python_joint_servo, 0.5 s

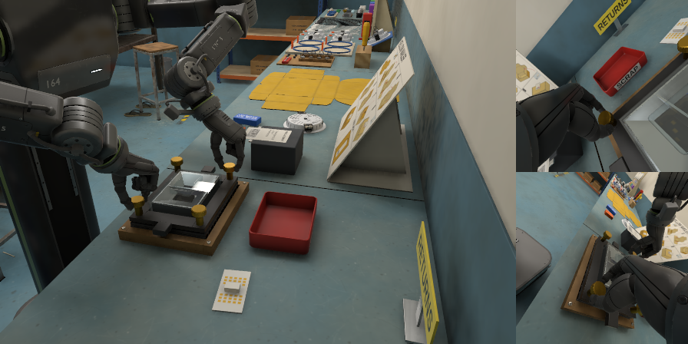R joints 106 56 -126 114 119 -39 -53, 425 -155 74, 0 -3 -100, 2 100 -2, 10, tips 15 24 104, 12 57 105, 6 38 53, -8 35 48, -18 35 43. L joints 97 23 -114 112 51 -77 110, 499 43 75, -1 -1 -100, -98 -18 1, 11, tips 11 -23 104, 13 -56 105, 5 -37 54, -8 -34 48, -18 -35 44. Torso joints 659. Base. Camera 929 -600 473, -43 77 -47, 87 49 -1
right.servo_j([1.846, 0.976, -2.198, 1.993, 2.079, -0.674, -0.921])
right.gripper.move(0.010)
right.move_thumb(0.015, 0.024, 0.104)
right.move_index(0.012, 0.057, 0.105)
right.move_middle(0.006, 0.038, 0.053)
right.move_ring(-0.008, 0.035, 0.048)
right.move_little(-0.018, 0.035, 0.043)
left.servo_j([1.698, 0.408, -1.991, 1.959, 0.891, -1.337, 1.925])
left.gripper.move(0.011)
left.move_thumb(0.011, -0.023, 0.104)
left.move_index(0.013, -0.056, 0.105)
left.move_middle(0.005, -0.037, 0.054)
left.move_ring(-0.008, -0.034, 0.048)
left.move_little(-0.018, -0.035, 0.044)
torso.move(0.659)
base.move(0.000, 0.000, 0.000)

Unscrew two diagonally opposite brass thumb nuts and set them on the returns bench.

right.servo_j([1.693, 0.790, -2.014, 1.711, 2.303, -1.205, -1.694])
right.gripper.move(0.000)
right.move_thumb(0.012, 0.037, 0.101)
right.move_index(0.015, 0.039, 0.100)
right.move_middle(0.006, 0.038, 0.052)
right.move_ring(-0.009, 0.036, 0.047)
right.move_little(-0.018, 0.034, 0.043)
left.servo_j([1.914, 0.035, -2.246, 1.683, 1.482, -1.421, 2.560])
left.gripper.move(0.000)
left.move_thumb(0.015, -0.037, 0.100)
left.move_index(0.015, -0.041, 0.101)
left.move_middle(0.005, -0.038, 0.053)
left.move_ring(-0.008, -0.035, 0.047)
left.move_little(-0.018, -0.035, 0.042)
